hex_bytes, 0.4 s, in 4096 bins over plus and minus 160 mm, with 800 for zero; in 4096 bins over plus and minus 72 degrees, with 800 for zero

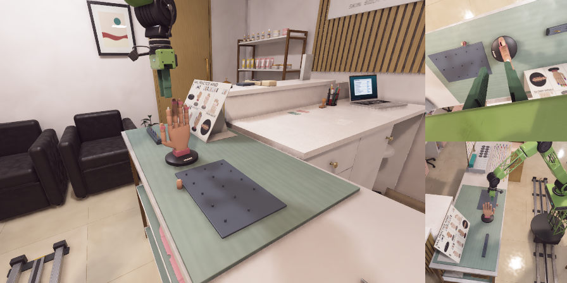R -155 96 643, 1 100 0, -51 0 86, 33. Base. Camera 362, -1 37 93, 100 3 0

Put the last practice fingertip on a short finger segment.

9AD58BB2880180391FAEA800800800
